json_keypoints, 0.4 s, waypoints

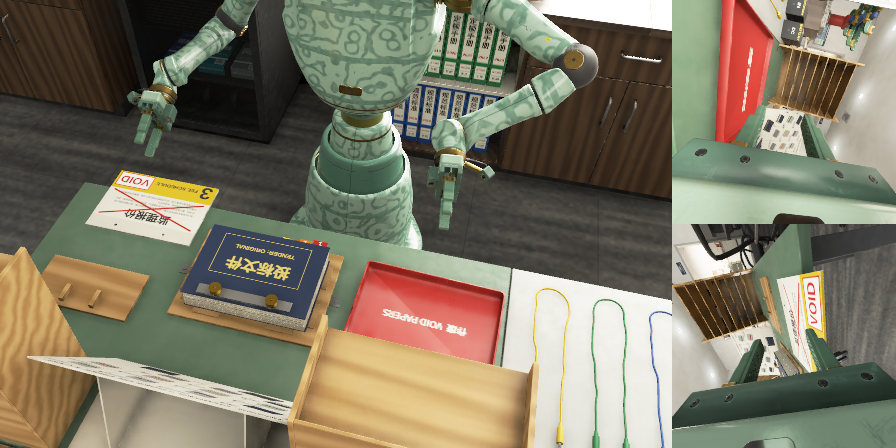R 442 -440 84, 93 3 -37, -37 -1 -93, 59. L 540 301 144, 98 10 -20, 20 1 98, 50. Base. Camera 1473 318 1147, -64 -17 -75, -26 97 0
{"right": {"points": [330.3, -443.6, 127.9, 456.3, -439.8, 120.4, 427.4, -440.9, 47.3]}, "left": {"points": [423.3, 288.9, 167.5, 547.2, 301.2, 177.9, 533.4, 300.6, 109.4]}, "base": [0.0, 0.0, 0.000]}

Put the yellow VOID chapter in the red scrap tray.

{"right": {"points": [288.4, -459.2, 69.4, 412.8, -457.1, 91.1, 401.6, -458.1, 13.3]}, "left": {"points": [423.3, 288.6, 167.4, 547.2, 301.0, 177.8, 533.3, 300.3, 109.4]}, "base": [0.0, 0.1, 0.000]}
